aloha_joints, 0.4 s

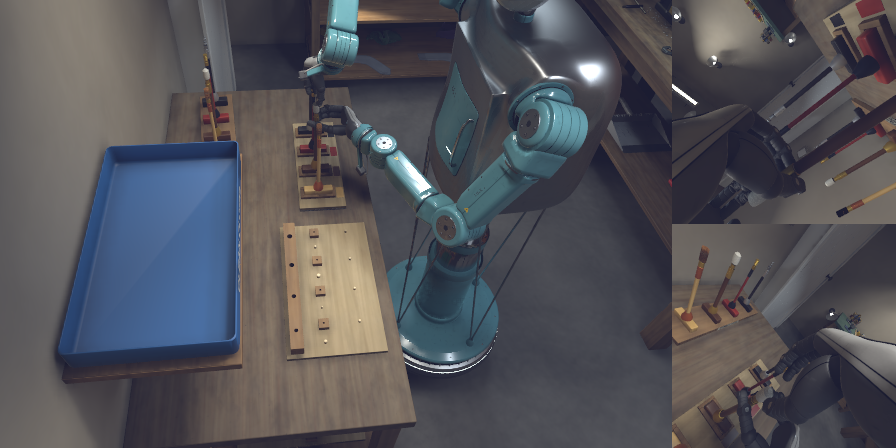R joints 114 19 -116 106 89 -101 156, 439 -158 287, 0 0 -100, 26 -96 0, 35, tips 15 22 124, 24 72 125, 6 72 125. L joints 22 1 -64 88 -69 -12 -1, 439 -179 203, 96 -26 0, 26 96 -11, 5, tips 12 -19 126, 20 -38 112, 4 -40 112. Torso joints 395. Base. Camera 538 928 1104, -10 -63 -77, -99 11 4
[0.376, 0.023, -1.109, 1.539, -1.197, -0.205, -0.016, 0.05, 0.012, -0.019, 0.126, 0.020, -0.038, 0.112, 0.004, -0.040, 0.112, 1.982, 0.326, -2.016, 1.847, 1.552, -1.771, 2.729, 0.36, 0.015, 0.022, 0.124, 0.024, 0.072, 0.125, 0.006, 0.072, 0.125, 0.395, 0.000, 0.000, 0.000]

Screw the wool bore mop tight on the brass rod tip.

[0.376, 0.023, -1.110, 1.540, -1.194, -0.207, -0.017, 0.32, 0.020, 0.008, 0.124, 0.020, -0.038, 0.111, 0.005, -0.042, 0.110, 1.982, 0.326, -2.016, 1.847, 1.552, -1.771, 2.729, 0.36, 0.015, 0.022, 0.124, 0.024, 0.071, 0.125, 0.006, 0.072, 0.125, 0.395, 0.000, 0.000, 0.000]
